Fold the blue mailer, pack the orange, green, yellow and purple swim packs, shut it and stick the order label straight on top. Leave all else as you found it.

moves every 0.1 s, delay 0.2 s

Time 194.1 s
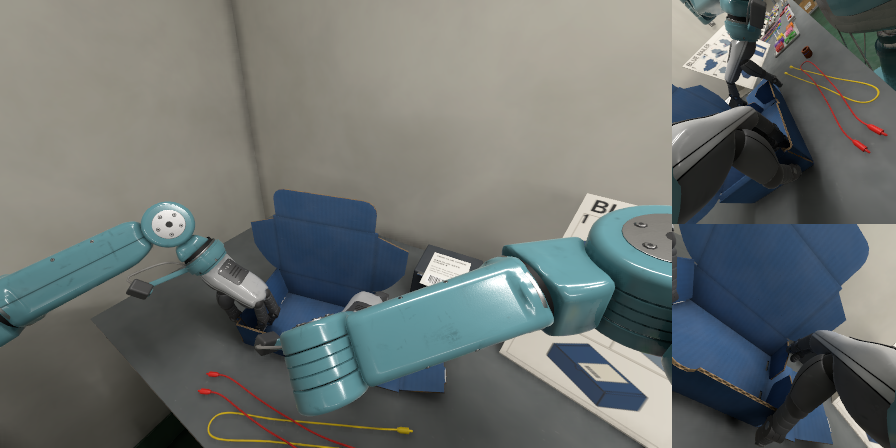C531 R515600321511597521546476585096t508486621i522612621m504607625e568539291 L466603331501600506402500520018t515474624i521442625m504440625e394566287 E508531

Li500503500
Rt503497500i500497501 Li500504499
Rt506484499
Rt506480498
Lt499496499
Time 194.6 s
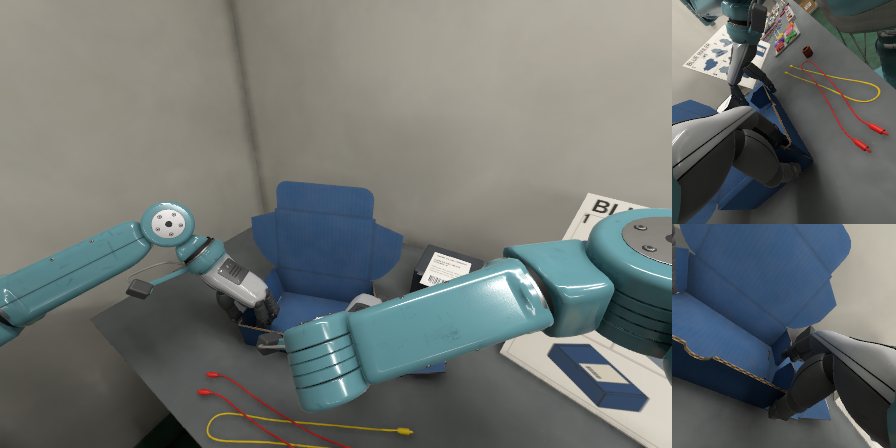C531 R515601321510598519546479586078t504510625i524600626m504607625e568539291 L466603331501600505402500520016t516472624i521442625m504441626e394566286 E508531

hold
R500495500t501497499
R500486501
R501481503499499500500e505486498
R503481508498497501500e509485497
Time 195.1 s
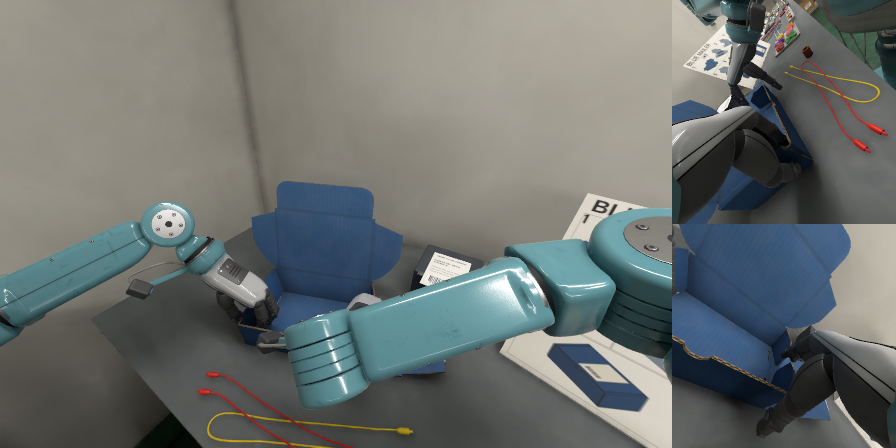C531 R515601321510598518546479586096t510491623i524599626m504607625e568539291 L466603331501600505402500520016t516473624i521443625m504441626e394566286 E508531

R504484514498494501500
R506488521497491501500
R506492519497492501500
R504496510t502500500 Lt500496499i500503499m500502499
R501499502500499501500t505504501
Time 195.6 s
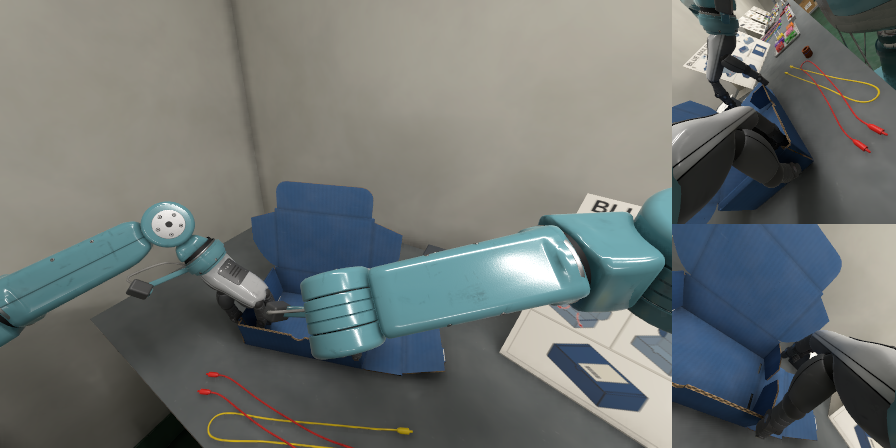C531 R517592326508598516540483590096t510490623i524599626m504607625e574533289 L466603331501600506402500520016t516473624i521443625m504442626e394566286 E508531

Rt502500500
Rt499499500
Rt497496499i499498500
Rt496488496i498503499
Rt497484493i498506498
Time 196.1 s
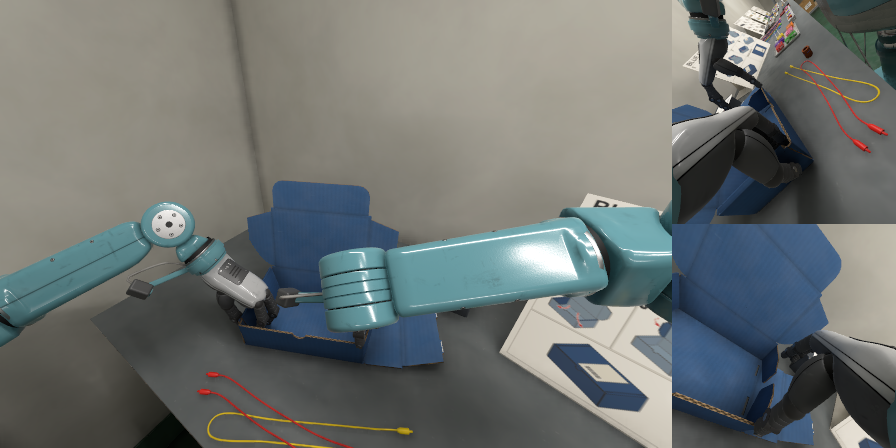C531 R518591329506599515536484592096t512490623i524599626m504607625e577533289 L466603331501600505402500520015t516473624i521443625m504442625e394566286 E508531

Ri498507498
Rt499489494 Lt498495499i500504499m501500500
Rt499494496
hold
hold
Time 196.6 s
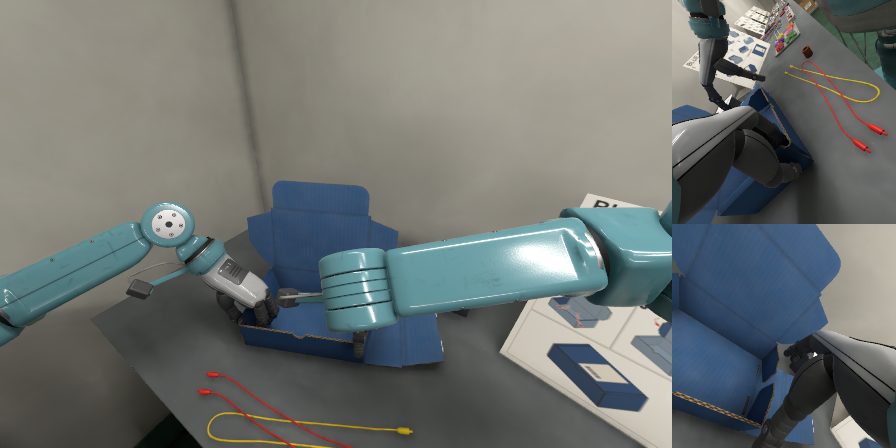C531 R518591329506599515537484592096t508472615i521605624m504607625e577533289 L466603331501600505402500520015t516473624i521443625m504442625e394566286 E508531

hold
hold
R500503508498498501500
R500506514496497501500
R500506511497498501500
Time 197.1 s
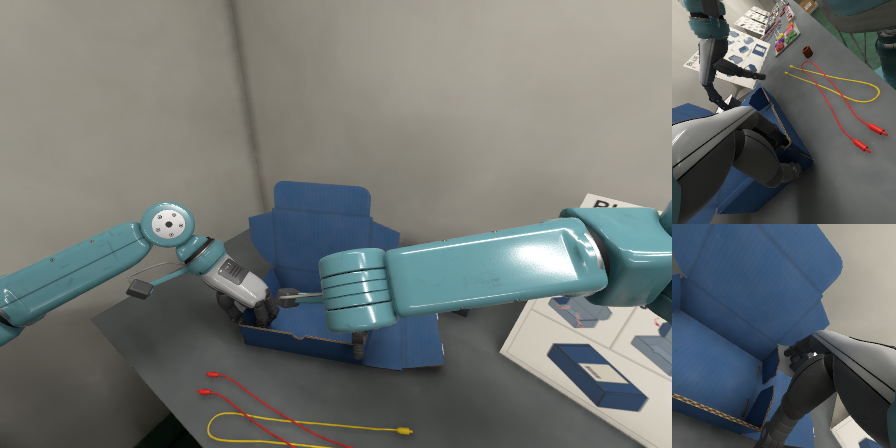C531 R517591329506599514536485592096t508470614i521606624m504607625e577533289 L466603331501600505402500520015t516473624i521443625m505442625e394566286 E508531

hold
R500500500
hold
hold
R500501502498500501500
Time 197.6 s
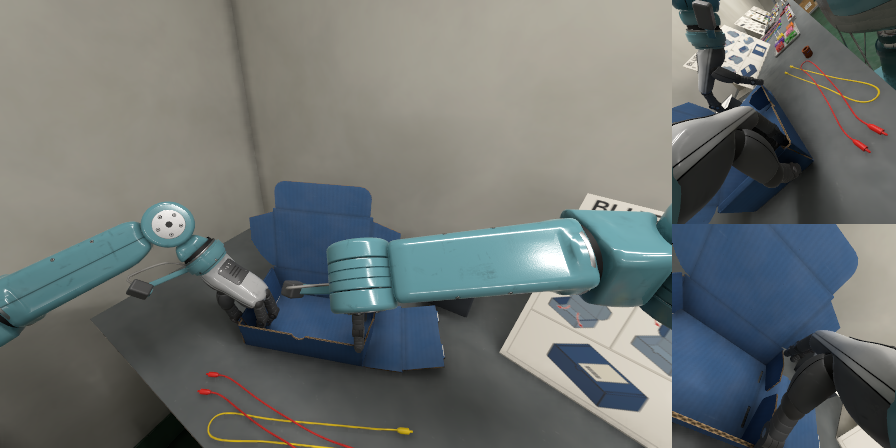C531 R517593333504599511534488593096t508470614i521606624m504607625e577534289 L466603331501600505402500520015t516473624i521443625m505442625e394566286 E508531

R499502503497501502500
R500503503496501501500
R500503502497501501500
R500504501498501501500
R499504500
